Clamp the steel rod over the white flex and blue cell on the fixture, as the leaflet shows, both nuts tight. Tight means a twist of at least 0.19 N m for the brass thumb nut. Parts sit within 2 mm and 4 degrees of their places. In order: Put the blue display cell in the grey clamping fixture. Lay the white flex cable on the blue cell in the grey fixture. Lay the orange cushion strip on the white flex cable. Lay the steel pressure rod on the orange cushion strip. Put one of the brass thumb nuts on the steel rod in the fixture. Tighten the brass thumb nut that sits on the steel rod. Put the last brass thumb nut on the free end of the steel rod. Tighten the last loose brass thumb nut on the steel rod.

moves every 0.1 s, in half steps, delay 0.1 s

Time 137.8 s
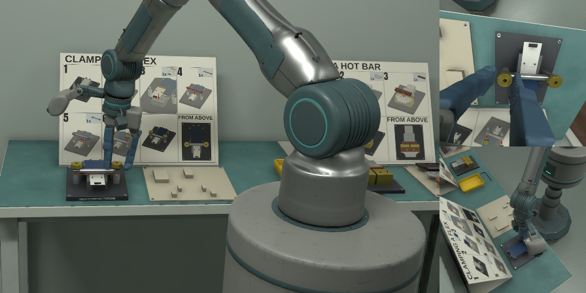C520 R444670656492600500401492490031e495539605

R511496485498376499500
R514496485498374499500
R518498490500374500500
R519498492500374500500
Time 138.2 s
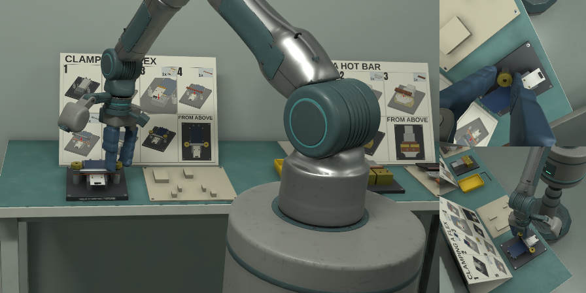C520 R445670653495600493445491417031e495540605

R520498497499374498500
R520496501500374498500
R520498504500376498500
R517496507500376500500
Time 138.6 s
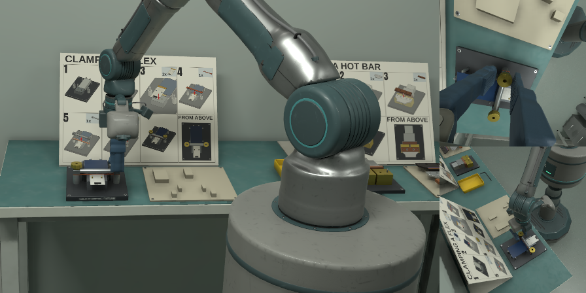C520 R449671653502600492530491405031e495541605

R515498511500376500500
R512498514501374499500
R507498514502374499500
R503496514502374499500
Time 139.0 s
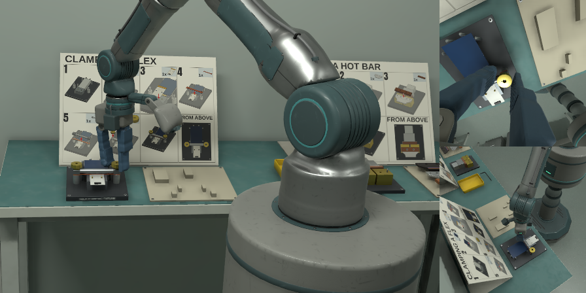C520 R451671655507600495588491452031e494541605

R498496514502376500500
R495496512502394500500
R496496505502438501500
hold
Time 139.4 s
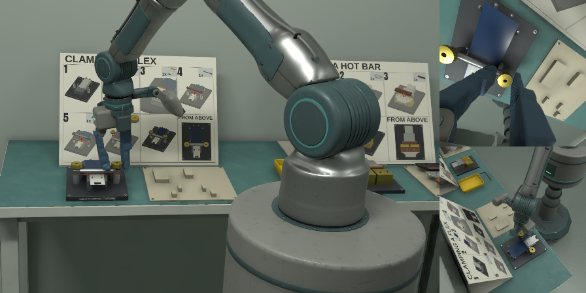C520 R451671658508600503589491544031e494541604

hold
hold
R503498499500502500484
hold
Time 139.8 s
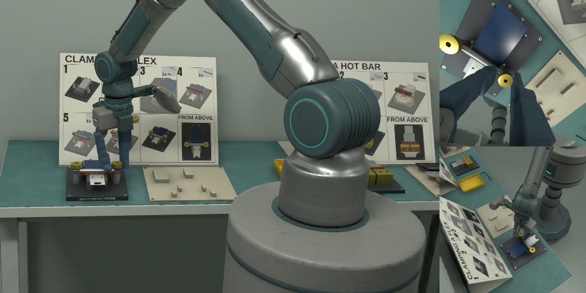C520 R451670658508600505585491553031e494540604

hold
hold
R504496498500518500500
R505496492500564500500
